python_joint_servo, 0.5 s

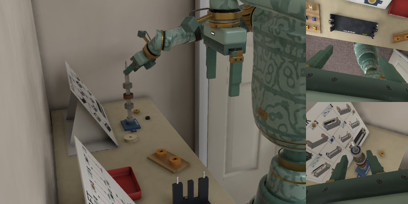R joints 59 61 -60 118 68 -125 -44, 510 -413 258, 51 -56 -65, -74 -67 0, 45. L joints 123 57 -94 108 156 -128 100, 420 278 419, 1 -1 -100, 1 -100 1, 110. Torso joints 366. Base. Camera 722 959 671, -20 -91 -37, -97 23 -4
right.servo_j([1.036, 1.069, -1.052, 2.057, 1.186, -2.179, -0.770])
right.gripper.move(0.045)
left.servo_j([2.141, 0.990, -1.640, 1.889, 2.723, -2.239, 1.740])
left.gripper.move(0.110)
torso.move(0.366)
base.move(0.000, 0.000, 0.000)

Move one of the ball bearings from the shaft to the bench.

right.servo_j([1.048, 1.073, -1.042, 1.981, 1.136, -2.081, -0.873])
